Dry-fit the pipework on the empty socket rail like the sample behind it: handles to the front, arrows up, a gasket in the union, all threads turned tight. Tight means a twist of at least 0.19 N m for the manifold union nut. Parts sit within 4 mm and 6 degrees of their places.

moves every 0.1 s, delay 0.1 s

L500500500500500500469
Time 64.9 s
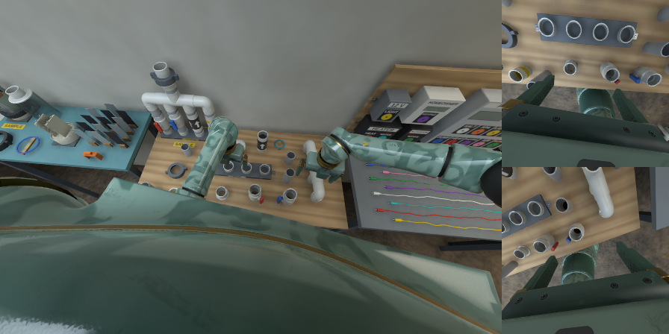C564 R560658316499600500597500476110e609568277 L480665334499600499597501476110e454613267 E514564

L496496506
L490490516501500500500
L482484529502500499500
L475478539503500499500
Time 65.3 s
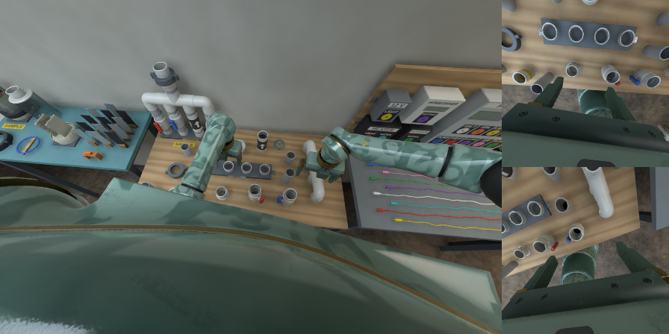C564 R560658317499600500597501476110e609568277 L477662339499600500597501476079e454613270 E514564

L472474544504500499500
L470473545504500500500
R500499499 L469472544504500499500
L468471542503500499500
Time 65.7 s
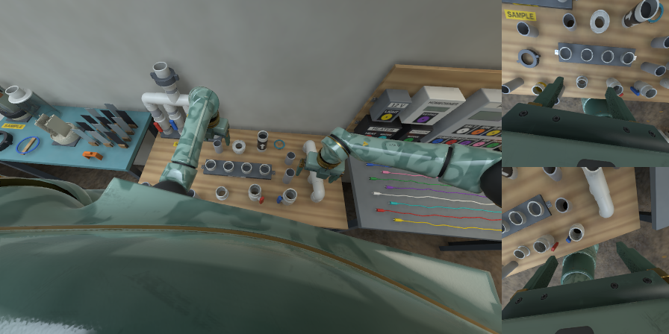C564 R560658316499600500597501476110e609568277 L466652357501600505597501476079e451609282 E514564

L467469540504500499500
L466469538504500499500
L463468534504500500500
L461466531505500500500e478482525
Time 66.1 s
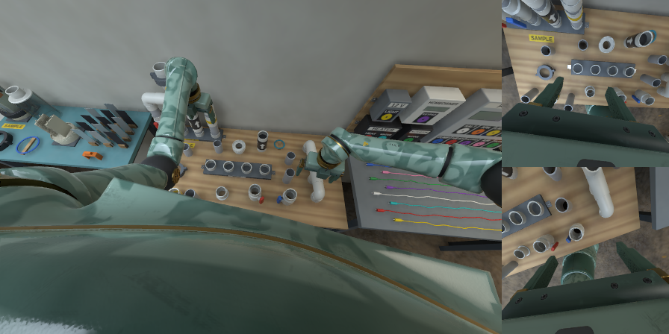C564 R560658316499600500597501476110e610568277 L451639374503599510597500476079e446602296 E514564

L459464526505500499500
L457464520505500499500
L456463514505500499500
L455463509505500499500
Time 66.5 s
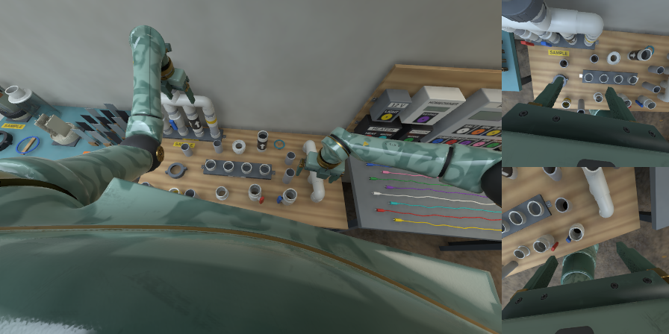C564 R560658316499600500597500476110e610568276 L434624384504598517597500475079e437595306 E514564

L456464505505500499500
L457466502504500499500
L465473500503500499500
L475480499502500500500
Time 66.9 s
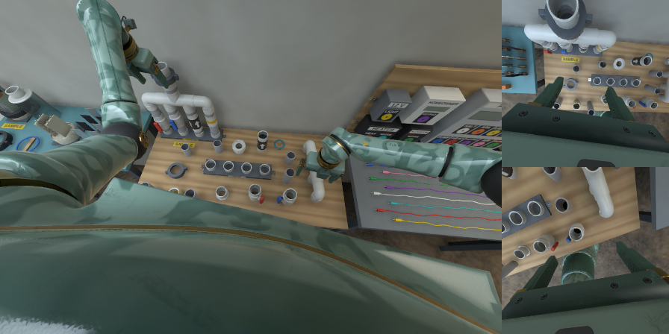C564 R560658316499600500597501476110e610568277 L416609386506597523597500475079e429589310 E514564

L486489499501500500500
hold
hold
hold
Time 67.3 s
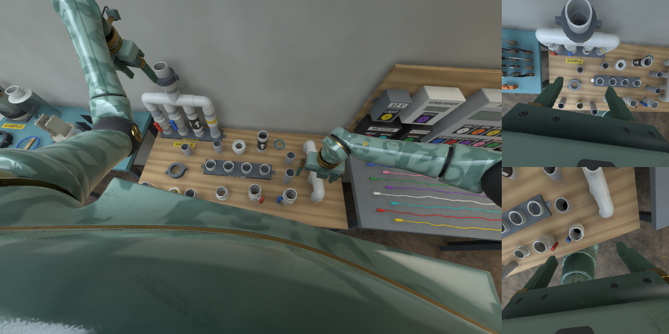C564 R560658316499600500597500476110e610568277 L411605386507597525597500475079e426586311 E514564

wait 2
R499500499500501501500
R496499498499503502500
R492498497499506505500
R488497496498509507500e502500498
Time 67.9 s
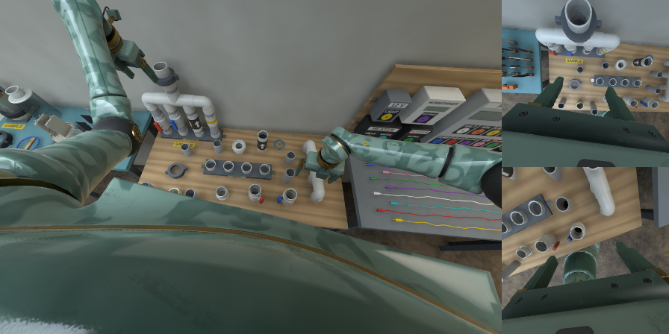C564 R559657316497600499596502473110e610568276 L411605386507597525597500475079e426586311 E514564

R485496494497512510500e503498498
R480493495496515512500e503499497
R477491494494518514500e504502495
R473488495493521517500e505502494
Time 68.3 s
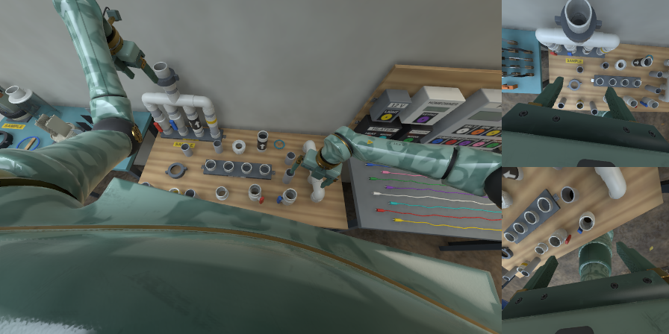C564 R552656314482598496588514454110e611568275 L411606386507597525597500475079e426587311 E514564

R471484497492524519500e507501493
R470479499490527520500e507501492
R469474502488530522500e507502491
R469468506485533524500e508502490
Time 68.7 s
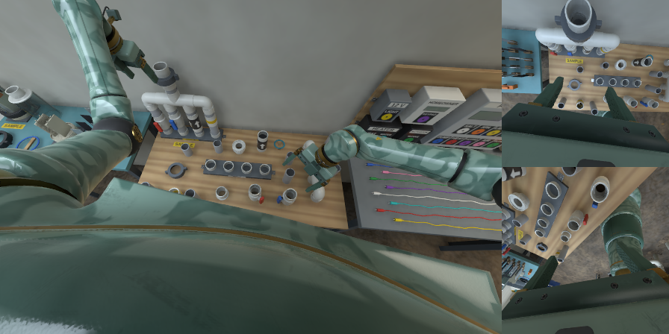C564 R540648313455589496559527424110e613569273 L411605386507597525597500475079e426587311 E514564

R471463511483535526500e508502489
R475458516480537527500e509501488
R481454522477539529500e509501487
R488451527475540530500e509502487
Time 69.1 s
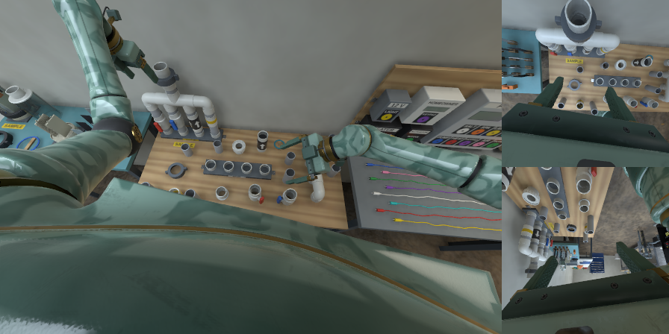C564 R528632319425566507503514401110e616569268 L411605386507597525597500475079e426586311 E514564

R496449532472541532500e510502485
R505450535469541533500e510501485
R515451538467541535500e509501485
R525454540466540537500e509501484
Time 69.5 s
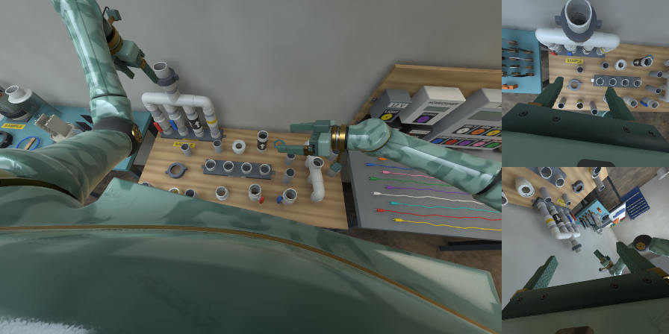C564 R528611333414537535452462421110e620569263 L411605386507597525597500475079e426586311 E514564

R535460539465539539500e509501483
R543467537464539540500
R549474534464538541500
R554482530465538541500
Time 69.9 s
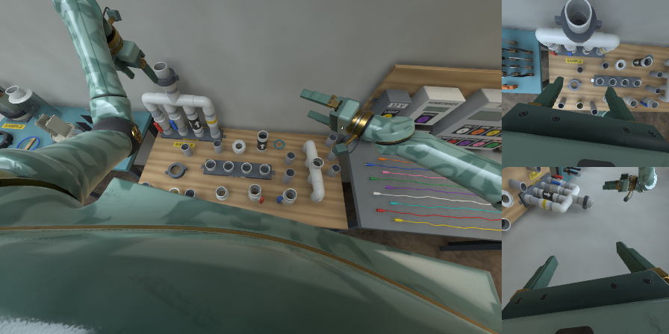C564 R544596349429519568461409485110e624568257 L411606386507597525597500475079e426587311 E514564

R557490525465538541500
R559498520465538541500
R557505513467538540500
R555511505468538538500 L500499500
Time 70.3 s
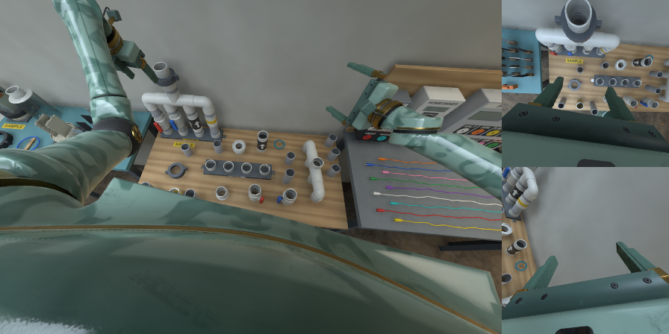C564 R567593359461526588526411538110e628567251 L411606386507597525597500475079e426587311 E514564

R550515497469537535500
R543517489470536531500
R536519482472534527500e501500497
R529517477473531523500e501501498
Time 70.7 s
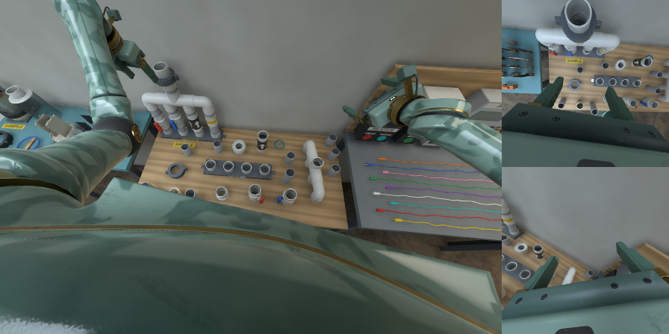C564 R587600356489553584582457537110e629566248 L411605386507597525597500475079e426586311 E514564

R522515474475527519500e500500500
R517512472477524515500e500499500
R513509471479521512500e500499501
R510507471480519510500e500499502
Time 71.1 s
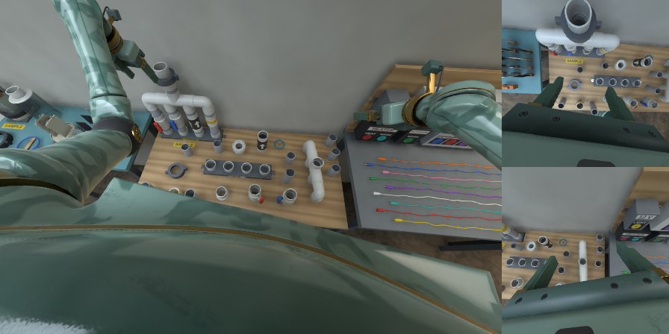C564 R596606345501577564599490511110e630566247 L411605386507597525597500475079e426586311 E514564

R508504472482516507500e500499502
R507501474484514505500e500499502
R506500477486512504500e499500502
R504498480488509503500e499500502
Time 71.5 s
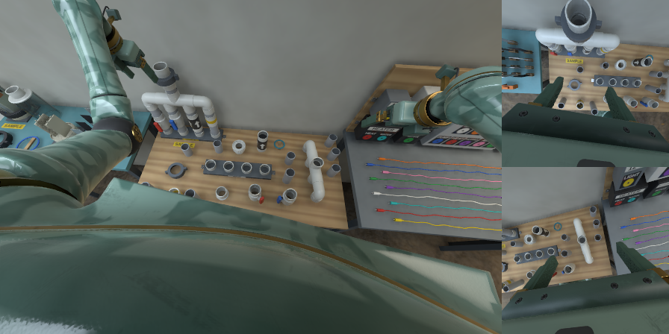C564 R599607334505590542599500489110e630565247 L411605386507597525597500475079e426586311 E514564

R503498482490507502500e500499501
R503498485492506501500e500500501
R503497488493505500500e500500501
R502497491495503500500e499500502
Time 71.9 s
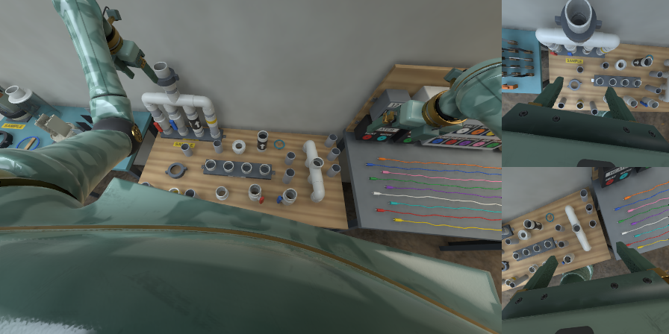C564 R601606327506595529598501478110e630565247 L411605386507597525597500475079e426586311 E514564

R501498494497502500500e500500501
R500499496
R501500498499501500500
hold
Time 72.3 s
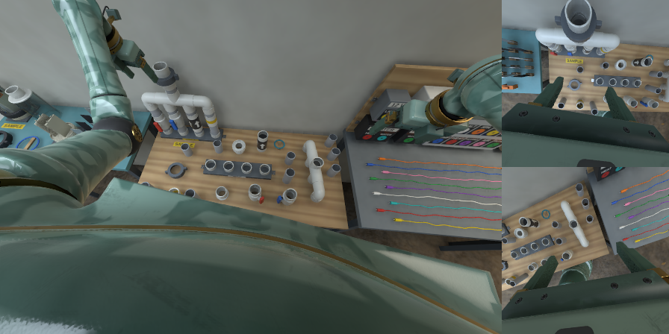C564 R601605325507596526597500475110e630565248 L411605386507597525597500475079e426586311 E514564

hold
hold
R499499500e503490501
R499498500e507479501 L500499499e509499502
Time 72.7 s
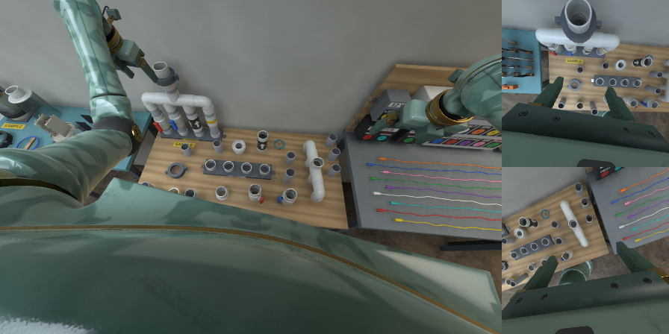C564 R601605325507597525597500475110e630565248 L411605386507597525597500475079e426586312 E514564

Re507477500 L499498499e521498506
Le523497507
hold
hold
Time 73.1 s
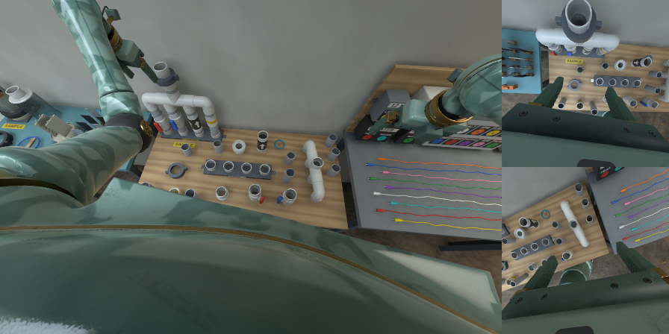C564 R601605325507597525597500475110e632558248 L411605386507597525597499475079e432586313 E514564

hold
B500501501
L500500500 B504509506
B509522516
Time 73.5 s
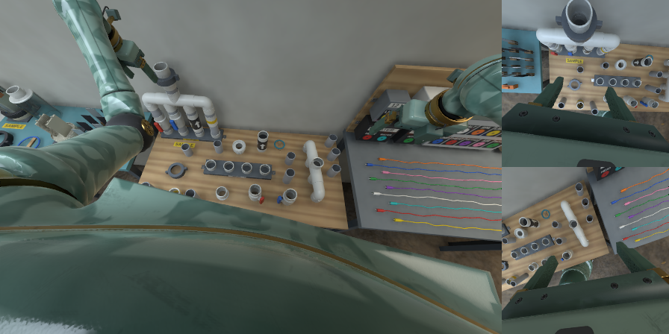C564 R601605325507597525597500475110e632558248 L411605386507597525597500475079e433586314 E514564

B515536527
B518546535
B519550537
R498499500 B517545533
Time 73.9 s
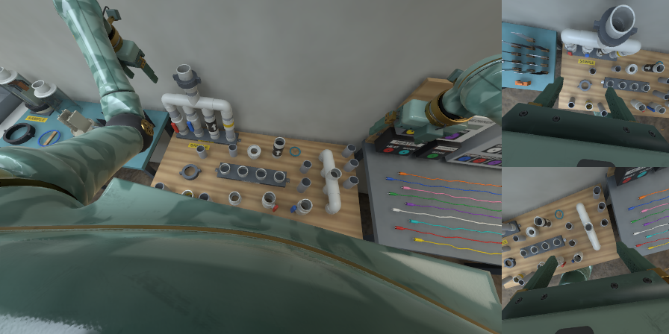C564 R601605325506597525597500475110e635558244 L411605386506597525597500475079e437586312 E514564

B513533525
B507518514
hold
hold
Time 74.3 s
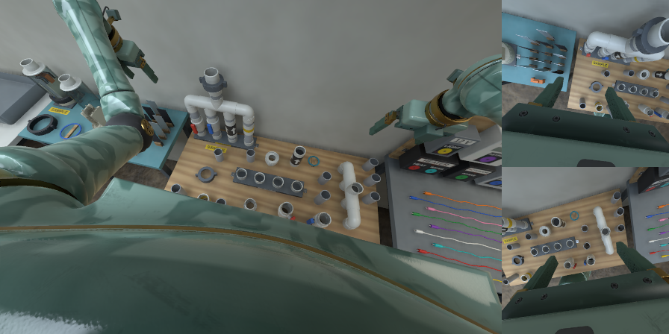C564 R602605324507597525597499475110e634558247 L411606386507597525597499475079e435586313 E514564

hold
hold
hold
hold
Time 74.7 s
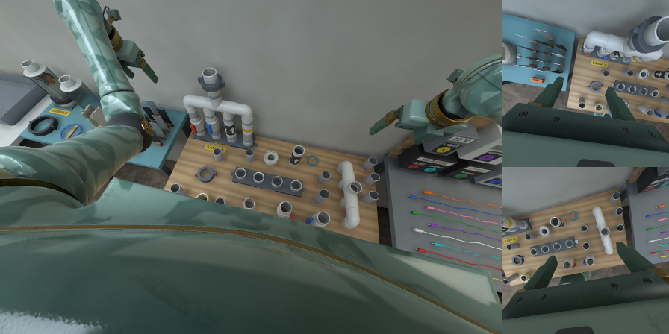C564 R601605325507597525597500475110e632558248 L411605386507597525597500475079e433586314 E514564

hold
hold
hold
hold
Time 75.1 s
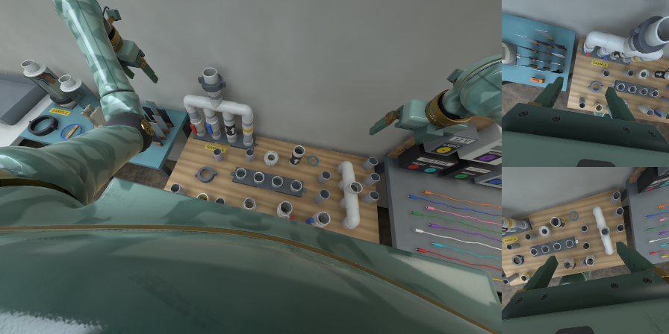C564 R601605325507597525597500475110e632558248 L411605386507597525597500475079e433586314 E514564

E497497
E481481
E458459
E442444
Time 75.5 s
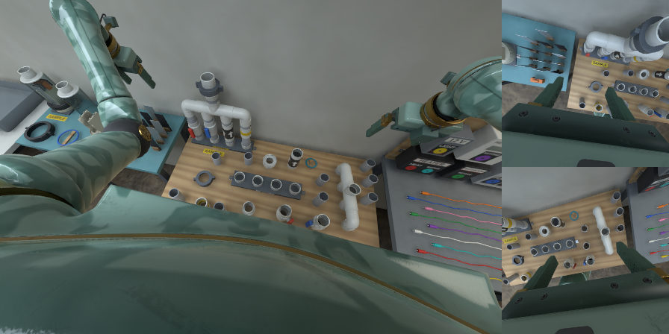C562 R598606328506597525598500478110e632559252 L405606383506597525598500478079e430586311 E512562

E447449
hold
hold
hold
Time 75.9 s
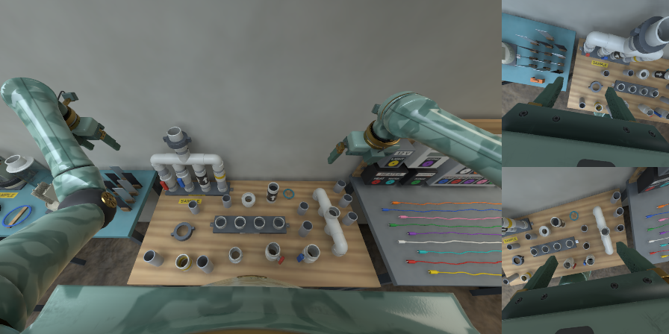C551 R578609343501597526600500498110e626562275 L378609358501597526600500498079e417589292 E501551

hold
hold
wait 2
L512505501500502500500
L526510504500504500491
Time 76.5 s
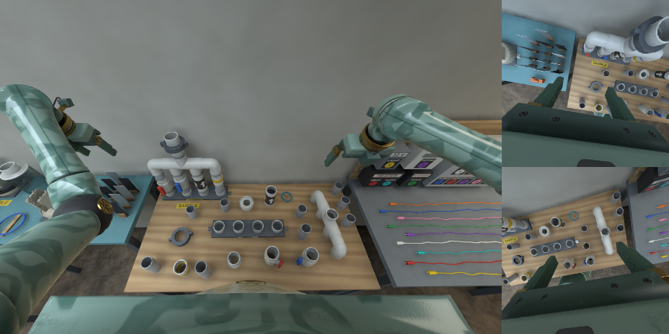C550 R577609343500597526600500499110e625562277 L377609356500597526600500499079e416589291 E500550

L540516507500507500500
L550519508500508500500
L554522508500509500500
L555523509500509500500
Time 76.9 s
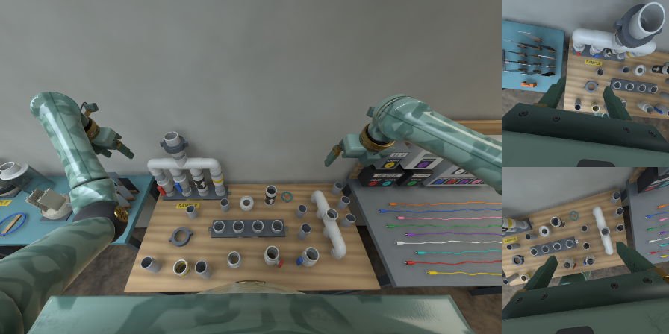C550 R577609343500597526600500499110e625562277 L392615359502597525600500491070e424595290 E500550

L554523509500509500500
L554522509500509499500
L555522509501509499500
L555522509501509499500
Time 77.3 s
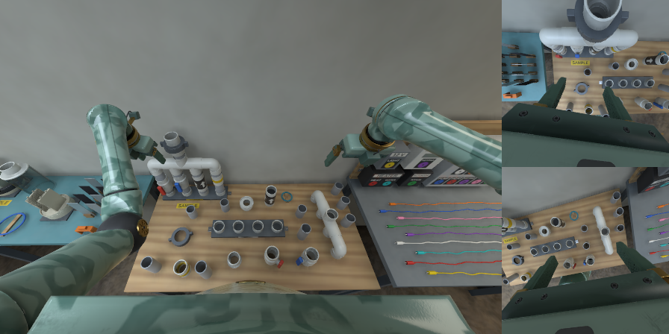C550 R577609343500597526600500499110e625562277 L415625363506597525598500478070e434600286 E500550

L555522509500509500500
L555522509500510500500
L554521509501509500500
L554522509501509499500
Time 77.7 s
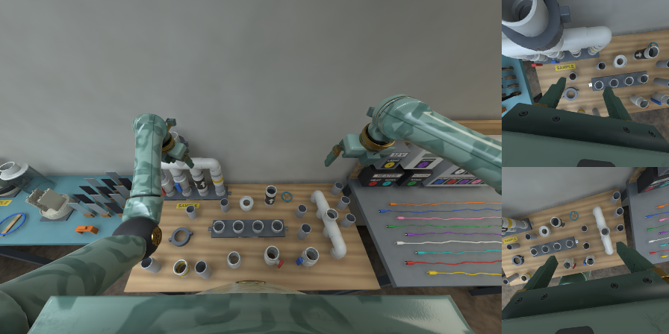C550 R577609343500597526600500499110e625562277 L438635367509597524594500465070e441601285 E500550

L550520508501509499500
L546518507500508500500
L535513505500506500500
L524509504501504499500
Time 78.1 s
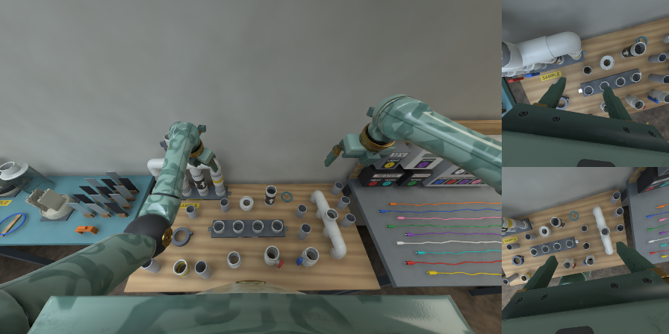C550 R577609343500597526600500499110e625562277 L459644371512597522589500454070e447600286 E500550

L511504502501502499500
L504501500
hold
hold
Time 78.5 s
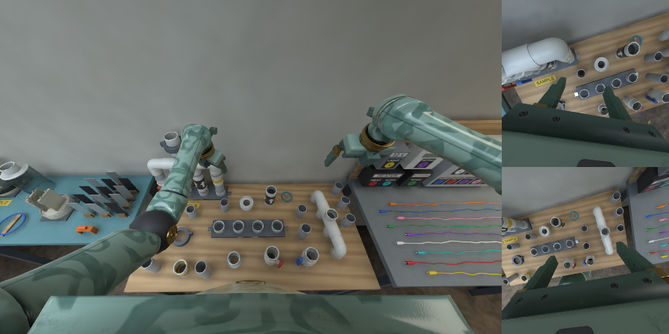C550 R577609343500597526600500499110e625562277 L466646372513597523587500450070e449598288 E500550

hold
R500502500 L499502500
R500506499e500505500 L499506500e499506501
R500511499e501510501 L499511500e500513501
R500516500e501515501 L500516499e501518500
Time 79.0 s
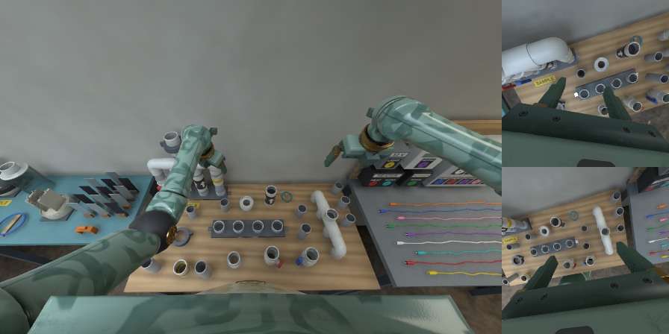C550 R577610343500597526600500499110e625562277 L466647372513597523587500450070e449598288 E500550

R500519500e500518501 L501519500e501520500
R499523500e500521501 L500523500e501521500
R499526500e500522500 L499526499e501522500
R500523500e500520500 L500523499e501521500
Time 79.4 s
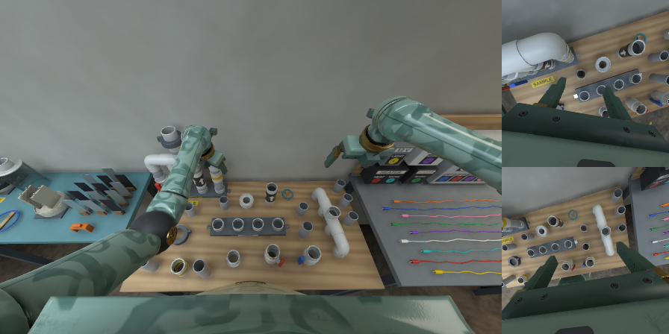C550 R577610343500597526600500499110e625561276 L466647371513597523587500450070e449599287 E500550

R500520499e501519500 L500521499e501521500
R500518499e501519501 L500518500e501521501
R500519499e501520501 L500519500e501522501
R500520500e501520501 L500520500e501522501
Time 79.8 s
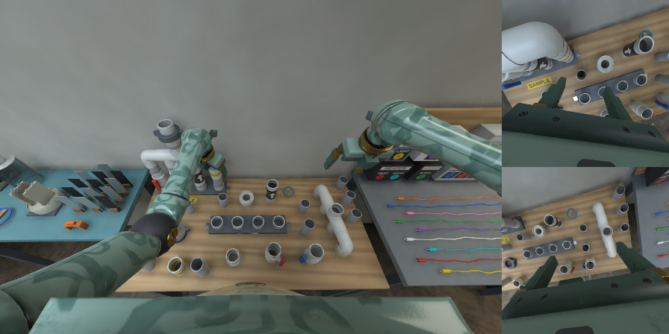C550 R577611342500597526600500499110e626561276 L466648371513597522587500450070e449599286 E500550

R500521500e501520501 L500521499e502522500
R500520500e501520501 L500519499e502522500
R500521499e501520501 L500520499e501522501
R500521499e501520501 L499521500e501522501
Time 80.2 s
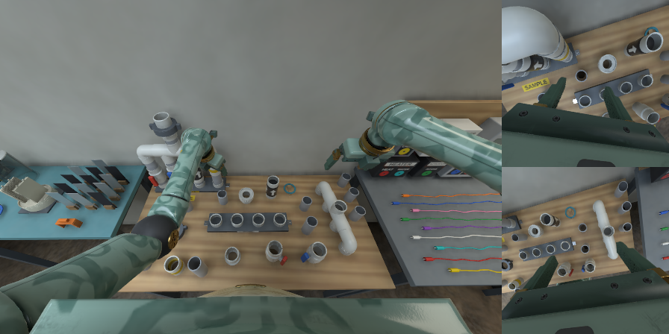C550 R577611341500597526600500499110e626561275 L466648370513597523587500450070e450600285 E500550

R500520499e501520502 L499520500e501522501
R500518500e501520502 L500519500e501522501
R500520500e501520502 L500521499e501522501
R500520499e501520502 L500521499e502522501
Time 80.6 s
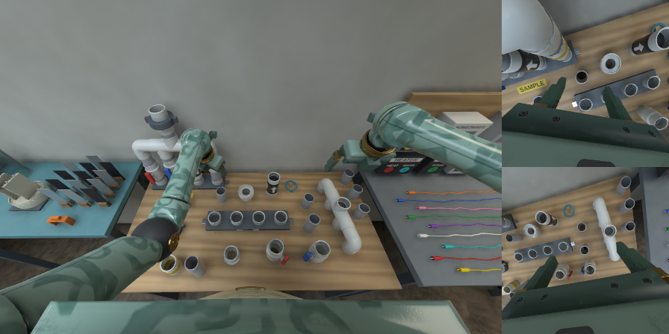C550 R577611340500597526600500499110e627561274 L466648368513597523587500450070e450601284 E500550

R500519499e501519502 L500519500e502522501
R500520500e501520502 L500519500e502522501
R499519500e501519502 L500518500e502522501
R499519500e501520502 L500520499499500500500e502523501
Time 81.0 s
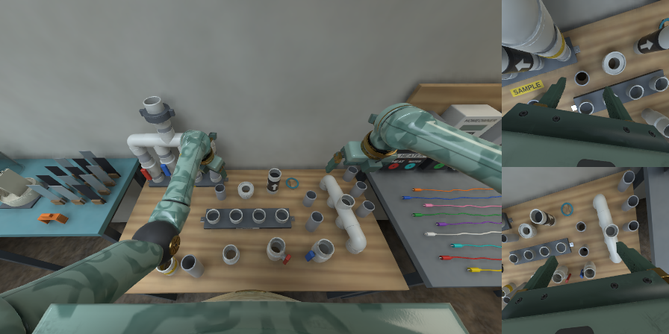C550 R577611339500597526600500499110e627561273 L466649367513597523587500450070e451601283 E500550

R500520499e501521502 L500521499e502524501
R500522499e502522502 L499521500e502525500
R500522500e502521502 L499521500e502525500
R500521500e502521502 L500521500e503525500
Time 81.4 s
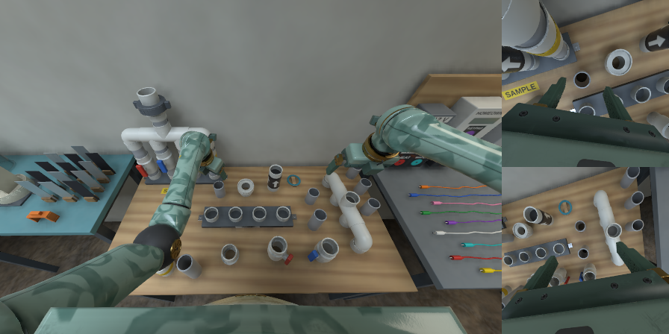C550 R577611336500597526600500499110e628560272 L466648365513597522587499450070e452602281 E500550

R500520499e502521502 L500521500e503525500
R500518499e502520502 L500518500e504525500
R500515500e502519503 L500515499e505525500
R500510500e501513503 L500510499501500500500e505518499
